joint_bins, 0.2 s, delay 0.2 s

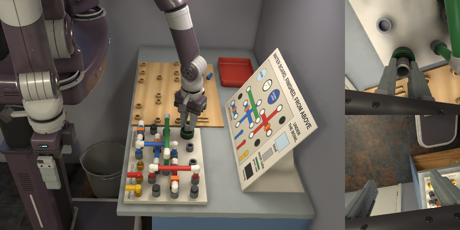R joints 80 15 16 148 -3 1 -77, 94 -381 247, 0 0 -100, 0 100 0, 94. L joints -31 47 48 62 -1 24 90, 410 -23 68, -1 1 -100, -85 52 1, 23. Torso joints 926. Base. Camera 322 -905 828, 3 77 -63, 100 -1 4

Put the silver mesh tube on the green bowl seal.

128 128 128 128 128 128 128 255 128 127 128 129 128 128 128 171 128 128 128 128
